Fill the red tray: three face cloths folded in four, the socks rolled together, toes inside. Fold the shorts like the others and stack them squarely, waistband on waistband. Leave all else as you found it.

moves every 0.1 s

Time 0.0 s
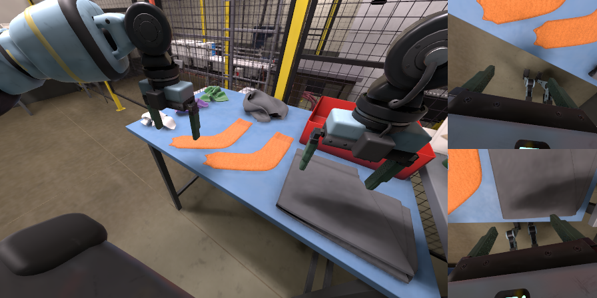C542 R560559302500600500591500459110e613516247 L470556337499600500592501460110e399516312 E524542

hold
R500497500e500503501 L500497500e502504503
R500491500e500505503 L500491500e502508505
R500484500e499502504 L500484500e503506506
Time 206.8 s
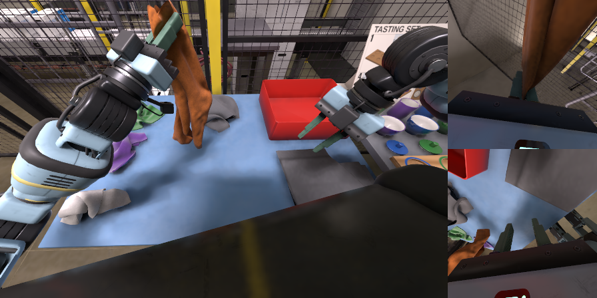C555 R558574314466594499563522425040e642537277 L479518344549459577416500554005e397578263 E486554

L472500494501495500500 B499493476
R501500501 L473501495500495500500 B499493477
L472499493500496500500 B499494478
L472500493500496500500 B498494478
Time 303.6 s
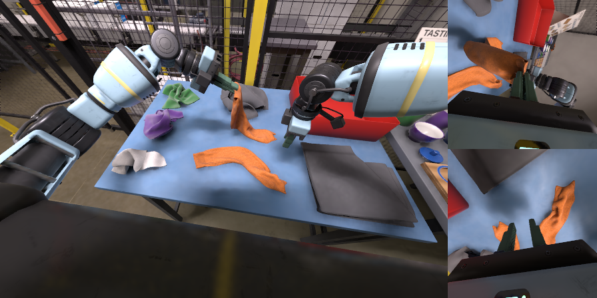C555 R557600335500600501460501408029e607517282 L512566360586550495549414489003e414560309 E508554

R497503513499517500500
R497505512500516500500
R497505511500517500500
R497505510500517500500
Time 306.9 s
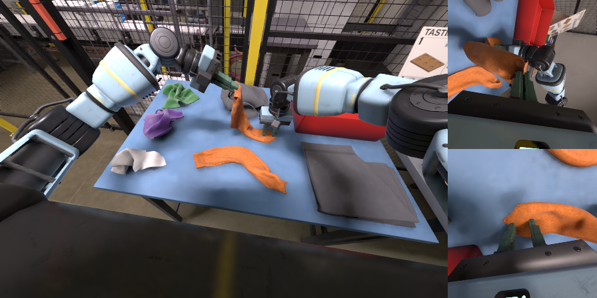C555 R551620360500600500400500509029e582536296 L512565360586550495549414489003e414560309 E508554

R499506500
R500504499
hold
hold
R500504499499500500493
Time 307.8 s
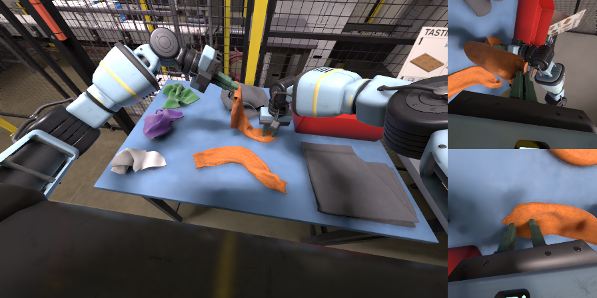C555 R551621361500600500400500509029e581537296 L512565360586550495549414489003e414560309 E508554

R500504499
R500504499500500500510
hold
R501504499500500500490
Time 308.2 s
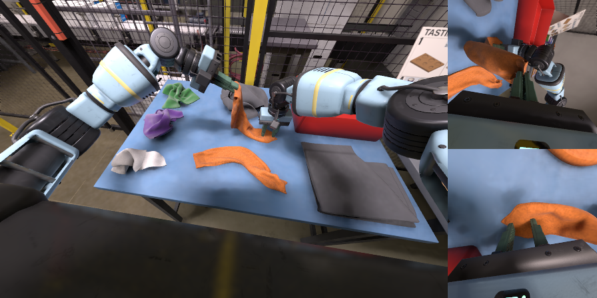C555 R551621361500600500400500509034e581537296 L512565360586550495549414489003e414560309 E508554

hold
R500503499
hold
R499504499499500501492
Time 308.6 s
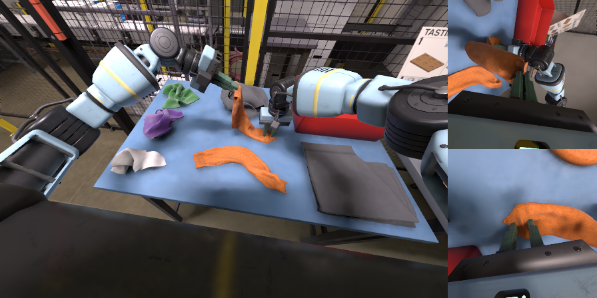C555 R552621361501600501400500509024e581536296 L512565360586550495549414489003e414560309 E508554

hold
hold
R499503499499500500500
R499503499499500500494
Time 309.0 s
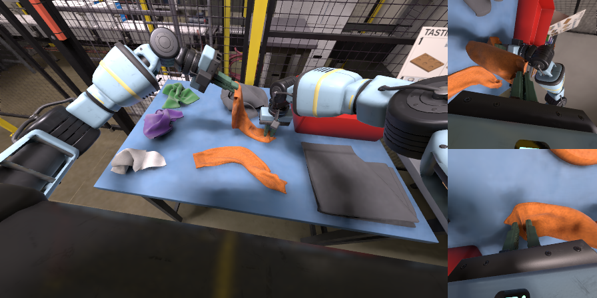C555 R551621361500600500400500509016e581537296 L512565360586550495549414489003e414560309 E508554

hold
R500504499500500500497
hold
R500503499499500501503
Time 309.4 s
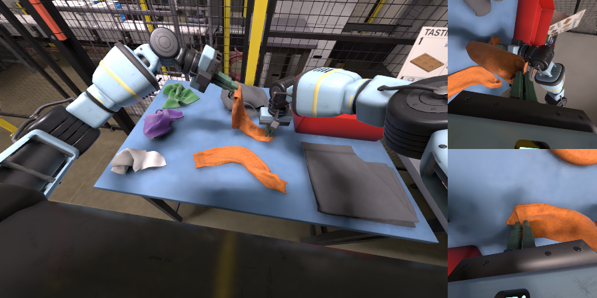C555 R551621361501600501400501509005e581536296 L512565360586550495549414489003e414560309 E508554

hold
R500504499499500500495
hold
hold
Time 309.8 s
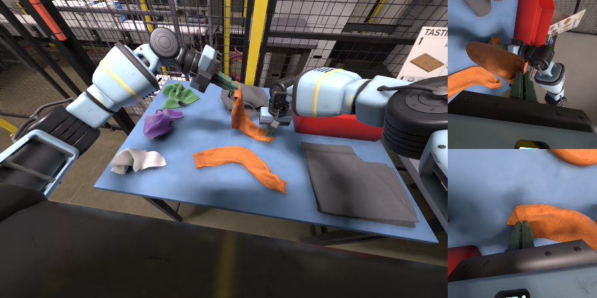C555 R551621361500600500400500509002e581537296 L512565360586550495549414489003e414560309 E508554

hold
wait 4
R500496497501499507500 L493504502501502499500
R501488495502498514500 L487508503502503499500
R503482495503497516500 L485509503502502499500
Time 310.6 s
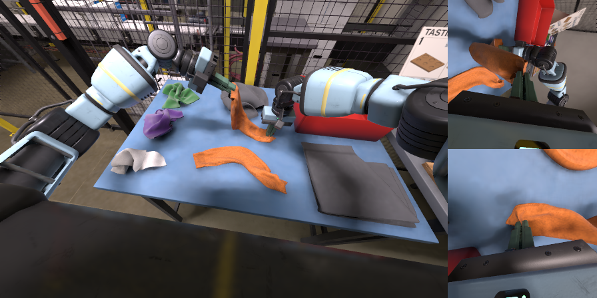C555 R552619359491600502401490508002e588535294 L509567361587549494548414486003e413561308 E508554

R503481496503497516500 L485509502502502499500
R502481496503497516500 L484509502502503499500
R502482496503497516500 L484510502502503499500
R502482496503497516500 L484509502502502499500
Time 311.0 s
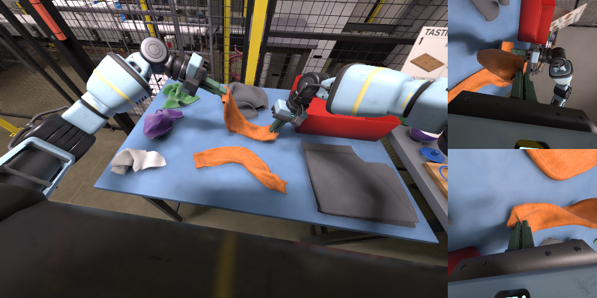C555 R553610358467594506406467502002e602534288 L502571361587548492546413482003e410564306 E508554

R502482496503497516500e524504486 L484509503502502499500e492502495
R502481496504497516500e522505486 L485509503502502499500e493501496
R502482496504496515500e520508486 L485509502502503499500
R502486496507493512500e517508488 L489508501507505498500
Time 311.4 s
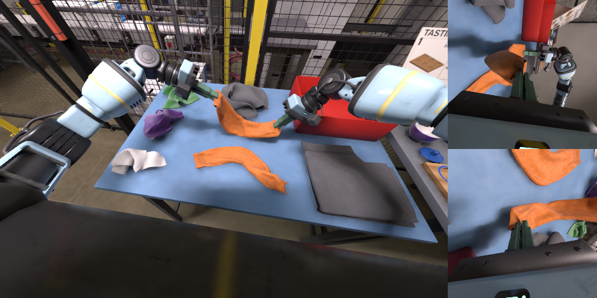C555 R553603356446584508416446495002e612537282 L496575363588547490544413478003e407565305 E508554

R501488498511491509500 L494506501512507497500
R501489498513490507500 L496506501514508497500
R501488498514490506500 L496505501514508497500
R501489497514490506500 L496505501514507498500
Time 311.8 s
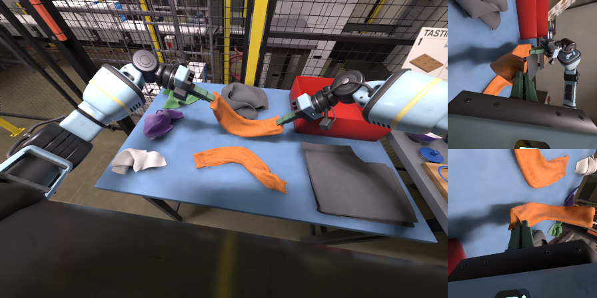C555 R554598355435575514425440472002e618540277 L493578363589545489537418456003e407568304 E508554

R500489498513490506500 L496505501515507498500
R500489498513490506500 L495504500515508497500
R501489498513490506500 L495505500514508497500
R501489498513490507500 L496505501514507497500
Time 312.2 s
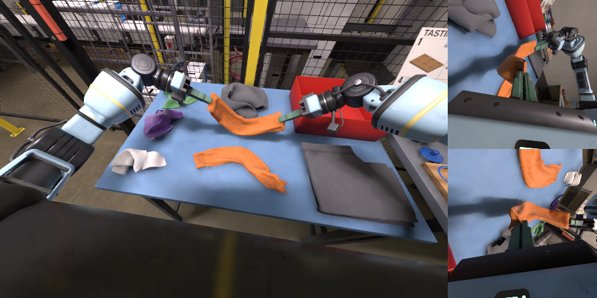C555 R554593354426565518436442449002e622544273 L491580363589544489527429435003e407570303 E508554

R501489498513489507500 L496505501514507497500
R501489498514490506500 L495505501514508497500
R501489498514490506500 L495505501514508498500
R500489498513489506500 L496505501515507498500
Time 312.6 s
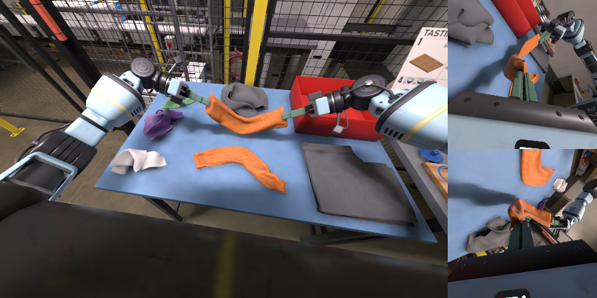C555 R555588353418554518451449429002e624549271 L489582364589543487515444419003e408572302 E508554

R500489498513490506500 L496505500515507497500
R499494496515491502500 L497504498515508498500e497501499
R499499495516492498500 L499502497516507499500e496500498
R499500494516493497500 L499501497517507499500
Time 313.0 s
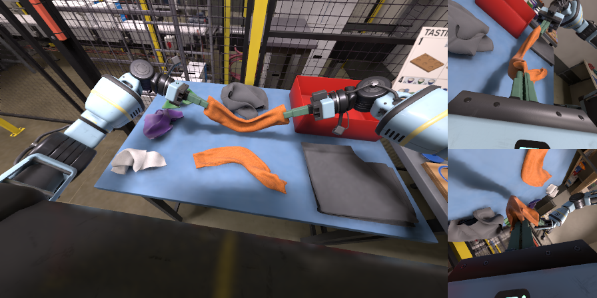C555 R554585352414548517464466413002e625552269 L488584363589543487504464407003e407573301 E508555

R500501494516494496500 L499502496517507499500
R500502495516494496500 L499503496517507499500
R499500495516493496500 L499501497517506499500
R499501494516493496500 L499502496517506499500
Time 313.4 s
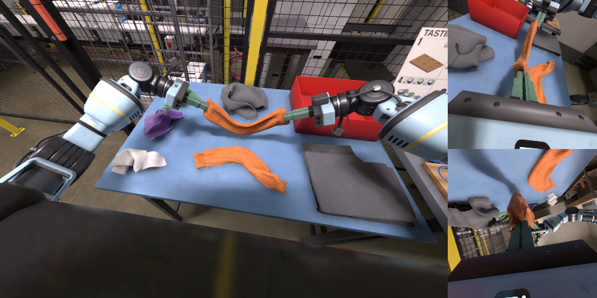C555 R554585349415548520472490404002e627554266 L487585362589545489493490401003e406575300 E508554

R499501494516493497500 L499502496517507499500
R499501494516494497500e506501492 L499502497517507500500
R500502495516494496500 L499502496516507500500
R500501495516493496500 L499502496516507499500
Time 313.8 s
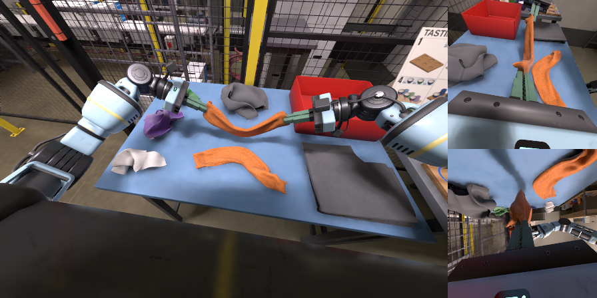C555 R554586347415547524482516403002e629555263 L487585360588547491482515403003e404577298 E508554

R499501494515493496500 L499502497516506499500e494502496
R499500497509496498500 L499501498510504499500
hold
L500500500500500500500
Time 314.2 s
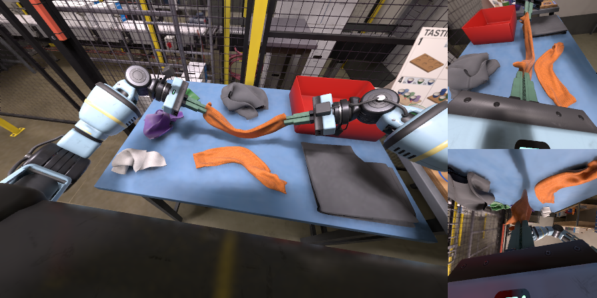C555 R554586345415547525489530405002e630556261 L487586359588547493476530408003e402577297 E508554

R500500500
hold
hold
hold
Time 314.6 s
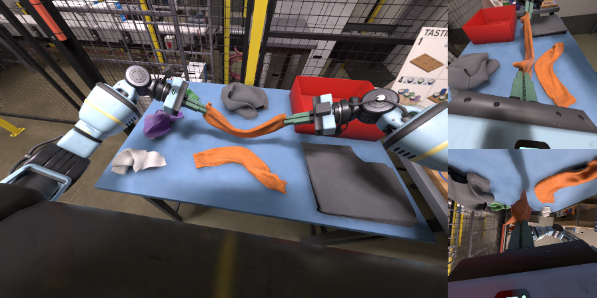C555 R554586345415547525489530405002e630556261 L487586359588547493477530408003e402577297 E508554

hold
hold
hold
R500504495504498498500 L499504496505502500500
R499508490508497496500 L498508493509503501500
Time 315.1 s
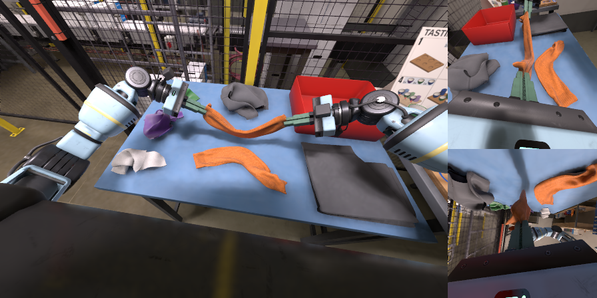C555 R553587344416548525491534406002e631556260 L486587358588548494475534410003e402578296 E508554

R499510487510496496500 L498509491510504501500
R500509487509496496500 L498508492510504501500
R500510488509496495500 L498510492510504501500
R499509488509496495500 L497509491510504501500
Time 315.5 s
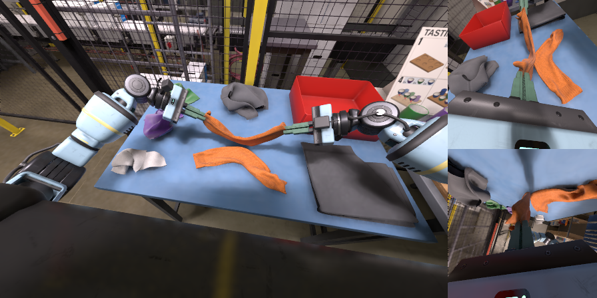C555 R553591338418550527500547412002e633557256 L486591354587550496469547417003e399580293 E508554

R498509486509496494500 L497510489511504502500
R498509486510496493500 L497509488513505502500
R498510485511496493500 L498509486513505503500
R498510485511497493500 L498510487513505503500
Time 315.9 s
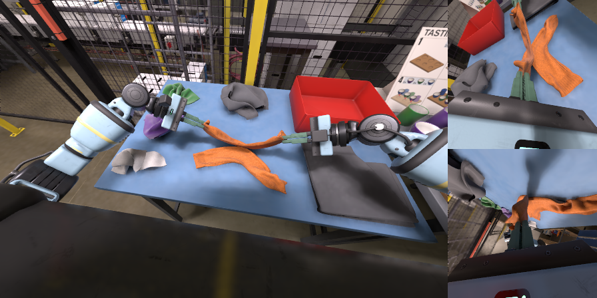C555 R552595332421554531510560421002e636558251 L484595349584554500461560430003e395582288 E508554

R498509485511497493500 L498510487513505503500
R498509485510496492500 L498509487512505503500
R498510485509496492500 L497510486511505504500
R498511485508496492500e504493494 L498511486511505505500
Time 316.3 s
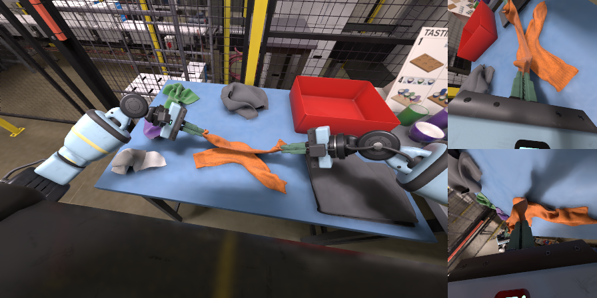C555 R551600325426558535522569431002e638557246 L483600343582558503453569446003e391583284 E508554

R498512485508496491500e504493494 L498512487511505505500
R498511485508497491500 L498511487510506505500
R498512485507497491500 L498511486510505505500
R498511486507496491500 L498511487510505505500
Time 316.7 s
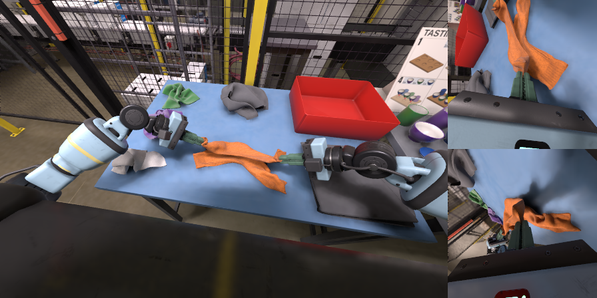C555 R550605319432563538535573441002e640555244 L483605337577563507444573461003e387584280 E508554

R498512487506496491500 L498513489509505505500
R499514489504496491500 L498515490508505506500
R499514490504496491500 L499515490508505506500e495498496
R498514489504496491500 L499514491508505506500e495498496
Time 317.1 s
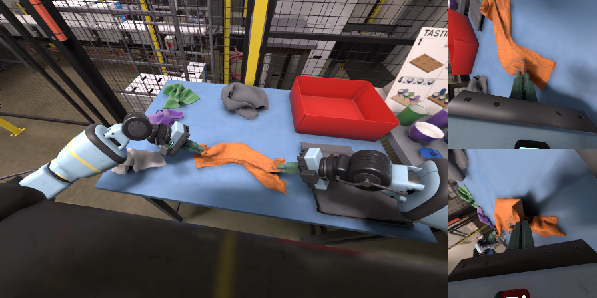C555 R550611314439569539549571449002e640556243 L482611332572569509435572475003e385583277 E508554

R499514489504496491500 L499514491508504505500e496500496
R499513490504496491500 L499514491507504505500
R499508494 L499509494504503503500
hold
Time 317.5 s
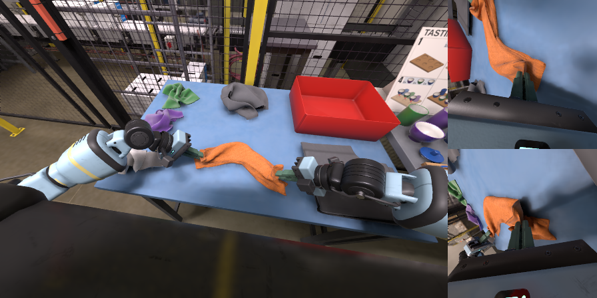C555 R549615311444573540557568455002e639557243 L481615329569572511430570485003e383583276 E508554

hold
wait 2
R500501498500500499500 L499501499501500500500
R500503496 L498503498501501501500
R499503495501499499500 L497504497501501501500
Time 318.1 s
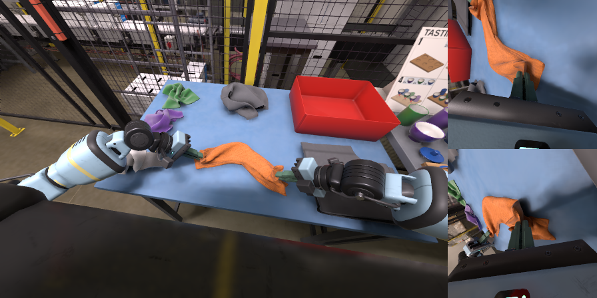C555 R549615310445573540558568455002e639557243 L481616329568572512429569485003e383583275 E508554

R499503494501499498500 L497504497501501500500
R499503494 L497504497501501500500
R499503495500500499500 L497503498501501500500
L499502499501501500500
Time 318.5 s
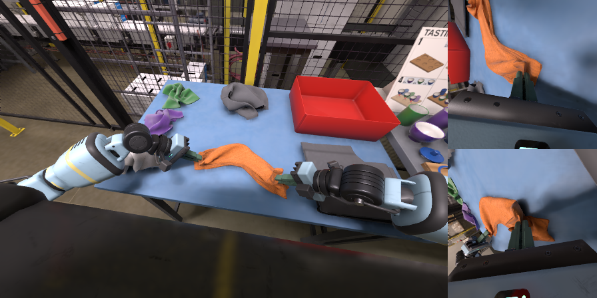C555 R549617307446574540559567456002e640558242 L480618328568572512429569487003e382583274 E508554

hold
hold
R500500499500500500510 L499500500500500500510
R501500499500500500508 L499500500500500500508
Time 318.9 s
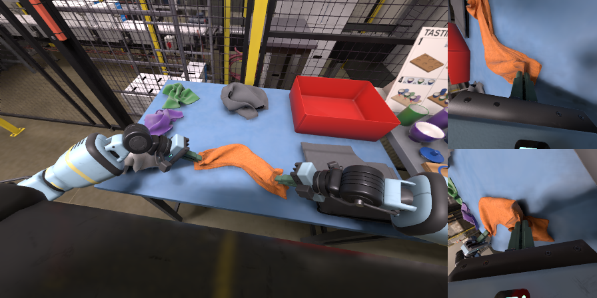C555 R549617307446574540560567456005e640558242 L480618328569572512429569488007e382583274 E508554

L499499500
R501499499500500500506 L499499499500500500503
R502499499
R502499499500500500503 L498500500500500500505
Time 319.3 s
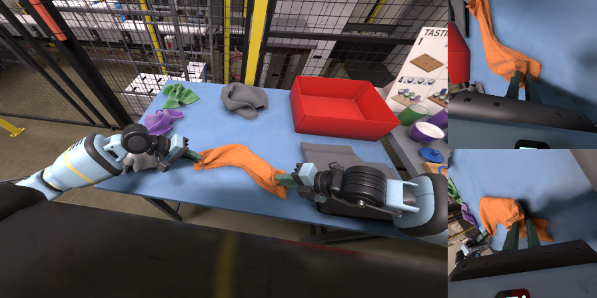C555 R550617307446574540560567456016e640558241 L479618327569572512429570488013e381583273 E508554

R504497497 L495497500
R507495494 L491494499
R509494493 L490493498
R509493493500500500503 L490493498
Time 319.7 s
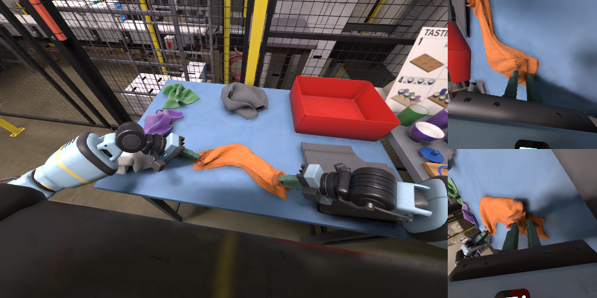C555 R552615304446574540560567455017e642556237 L476616327568572512429569488018e379580272 E508554

R509493494 L491494498
R508494494 L490493500499499500504
R507493496498500497500 L487487505496496502500
R505491497496500495504 L484481510493492504503
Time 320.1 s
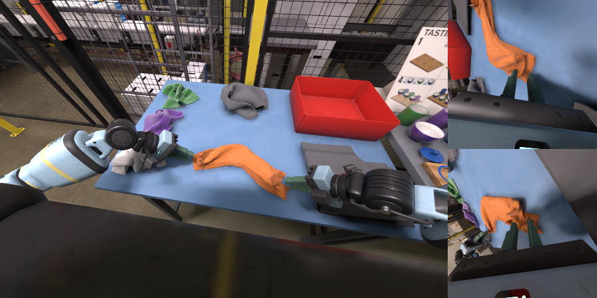C555 R556612302447576539561565455020e643553234 L471611328567573512429568484022e376577271 E508554

R504491497495500494500 L484479512491490505500
R504491497495500493500 L483479512490489505500
R504491498495500493500 L483479512490489505500
R504491498495499494504e499492509 L483479512491489505504
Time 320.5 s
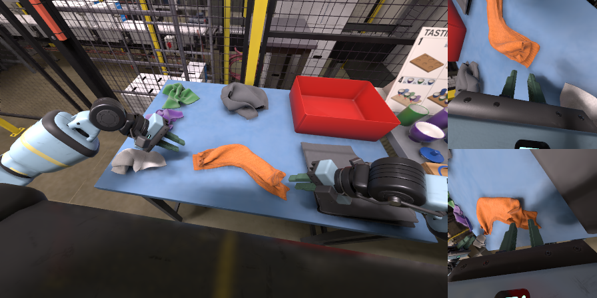C555 R558608301455583533567556450024e643550236 L463602333560579512428559463024e375571275 E508554

R504491498496499494500e498492509 L484479512491489505500
R504490497496500494500e497493509 L484479512491490505500
R504491497495500494500 L484478512491490505500
R504492498495500494500 L484480511491490504500
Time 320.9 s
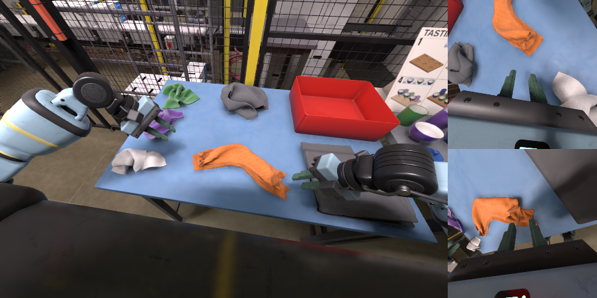C555 R560604300463589527572546447028e642547240 L456593338552585510432548444028e376566280 E508554

R502494499 L490488507495494502500
R501498500499500499503 L497496502498498501503
R500500500 L500500500
hold
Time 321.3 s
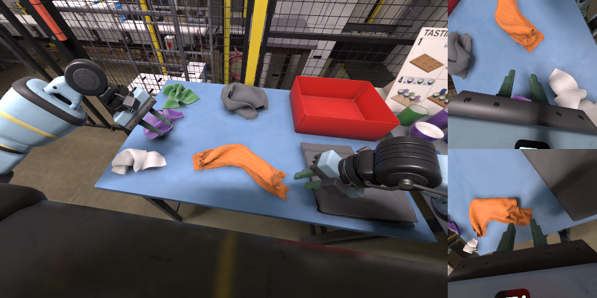C555 R560602299466591525573542446031e642547242 L454589340549587508435543438031e377565282 E508554

hold
hold
R495503501500503499512
R490506503499505499525
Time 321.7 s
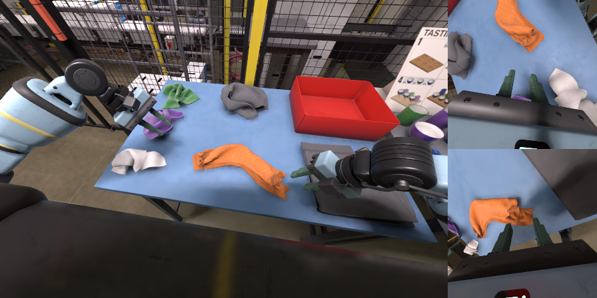C555 R558603300467591525572542444050e641547243 L454589340549587508434543438031e377565282 E508554

R488508504499505499500
R489508504499506498513
R488508503499506498500
R488508503499506499513
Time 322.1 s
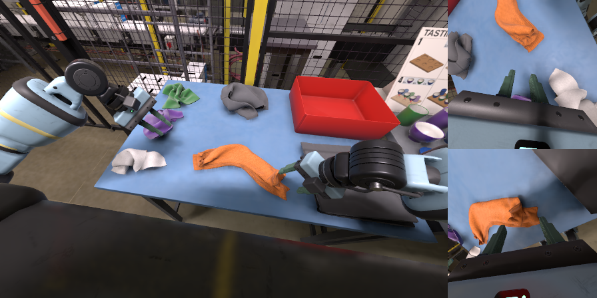C555 R553606301471592527567539437076e638550250 L454590340549587508434543438031e377565282 E508554

R488508503499506499500
R490508503499505499500
R493513502
R498517501
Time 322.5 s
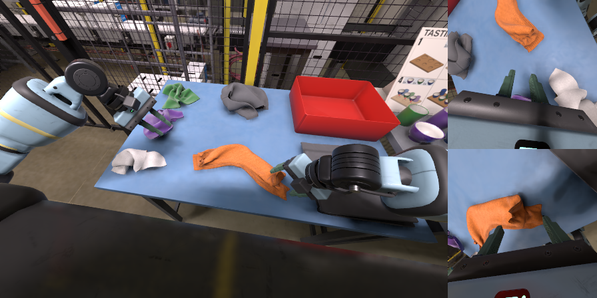C555 R550612302474593527564537433082e634553256 L454590340549587508434543438031e377565281 E508554

R500519500
R500518500500500500500
R500511500
R500503500500500500490
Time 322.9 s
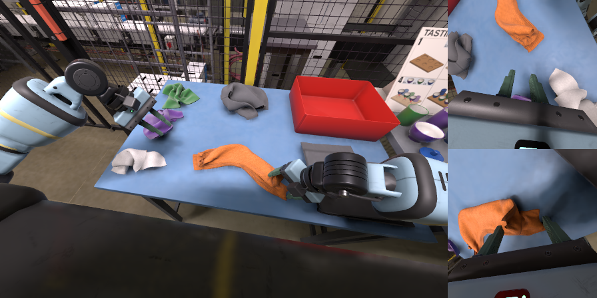C555 R550618303474593527564537433082e633557255 L454590340549587508434543438031e377565281 E508554

R500500500
R500501501500500500485
R499502501
R498502501500500500490
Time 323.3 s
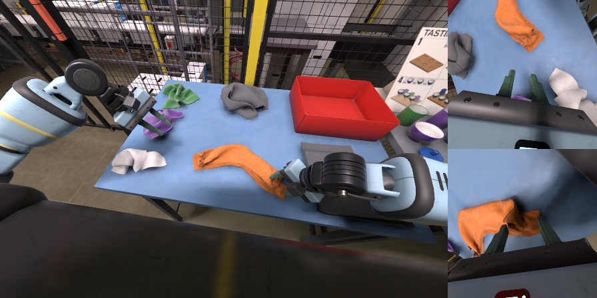C555 R549618303474593527564537433055e633557256 L454590340549587508434543438031e377565281 E508554

R499502501
R499502501500500500490
R499502501
R499502501500500500489
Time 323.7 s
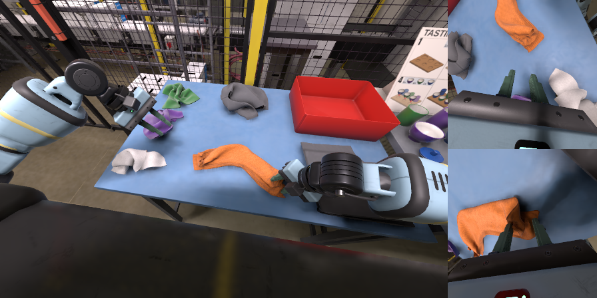C555 R549619303474593527564537433035e633558256 L454590340549587508434543438031e377565282 E508554

R499502501
R499502501500500500490
R499502501
R499502501500500500490
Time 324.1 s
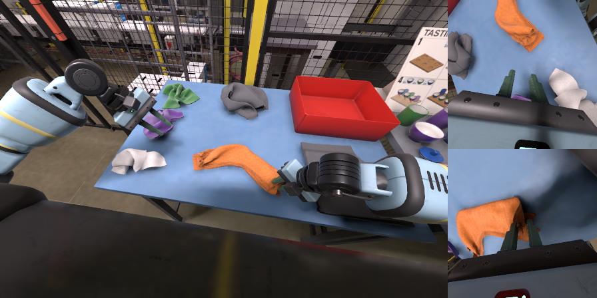C555 R548620304474593527564537433014e632558257 L454590340549587508434543438031e377565282 E508554

R499502501
R499502501500500500495
R499502501500500500495
R499502501
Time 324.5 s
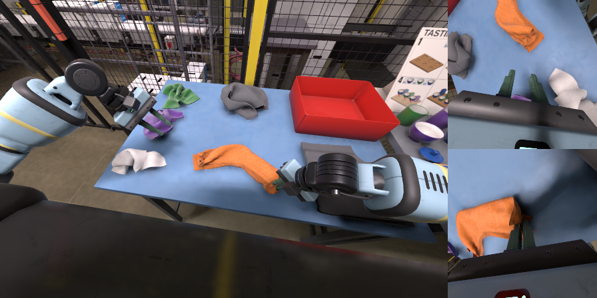C555 R548621304474593527564537433005e632559257 L454590340549587508434543438031e377565282 E508554

hold
hold
R500501500500500500490
hold
hold
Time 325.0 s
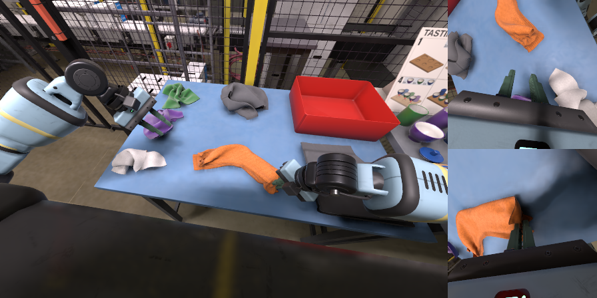C555 R548621304474593527564538433004e632559257 L454590340549587508434543438031e377565282 E508554

hold
hold
R500496501495500495500e493493514
R499492503490500490500e485488527
R498490503488500489500
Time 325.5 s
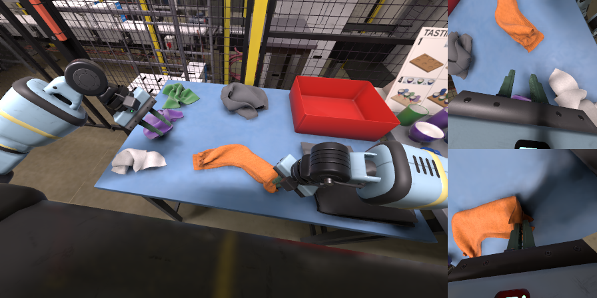C555 R548618305483597518567525430004e629557263 L454589340549587508434543438031e377565281 E508554

R498490502488500489500
R498492502489500489500
R498494503490500490500
R498496503491500491500
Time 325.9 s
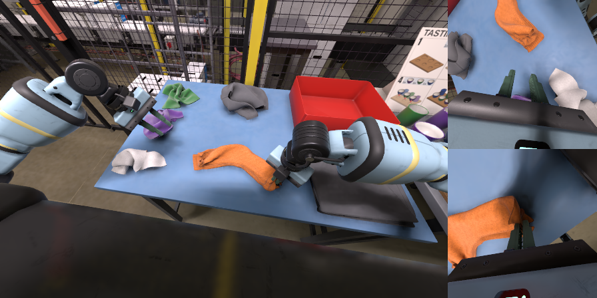C555 R547615306498600502569503428004e620553274 L454590340549587508434543438031e377565282 E508554

R498497503491500491500
R498497503490500491500
R498496504490500491500
R498496503491500491500
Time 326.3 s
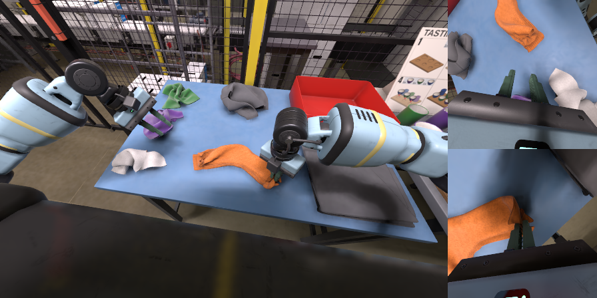C555 R546614308511599487568483429004e611551282 L454590340549587508434543438031e377565282 E508554

R497497503491500491500
R497499504490500490500
R497501504490500490500
R496502505490499490500e471493515
